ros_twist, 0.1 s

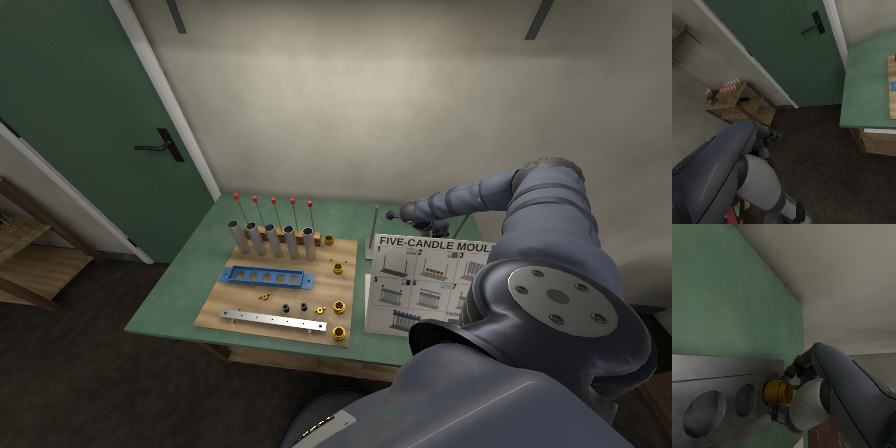R 322 -628 44, -49 -11 -87, 22 -98 0, 16, tips 15 25 124, 15 68 125, 6 45 63, -10 42 56, -22 41 51. L 390 469 463, 0 0 -100, -100 0 0, 72, tips 15 12 123, 16 -105 124, 6 -43 74, -10 -40 66, -22 -39 60. Base. Head -35 47. Camera 116 -46 689, 56 -39 -73, -57 -82 0

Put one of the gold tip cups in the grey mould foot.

right_twist: {linear: {x: 0.003, y: -0.003, z: -0.020}, angular: {x: 0.00, y: 0.00, z: 0.00}}
right_gripper: {position: 0.001}
right_thumb: {thumb_x: 0.000, thumb_y: 0.000, thumb_z: 0.000}
right_index: {index_x: 0.000, index_y: 0.000, index_z: 0.000}
right_middle: {middle_x: 0.000, middle_y: 0.000, middle_z: 0.000}
right_ring: {ring_x: 0.000, ring_y: 0.000, ring_z: 0.000}
right_little: {little_x: 0.000, little_y: 0.000, little_z: 0.000}
left_twist: {linear: {x: 0.000, y: 0.000, z: 0.000}, angular: {x: 0.00, y: 0.00, z: 0.00}}
left_gripper: {position: 0.072}
left_thumb: {thumb_x: 0.000, thumb_y: 0.000, thumb_z: 0.000}
left_index: {index_x: 0.000, index_y: 0.000, index_z: 0.000}
left_middle: {middle_x: 0.000, middle_y: 0.000, middle_z: 0.000}
left_ring: {ring_x: 0.000, ring_y: 0.000, ring_z: 0.000}
left_little: {little_x: 0.000, little_y: 0.000, little_z: 0.000}
cmd_vel: {linear: {x: 0.000, y: 0.000}, angular: {z: 0.00}}
head: {pan: 0.00, tilt: 0.00}
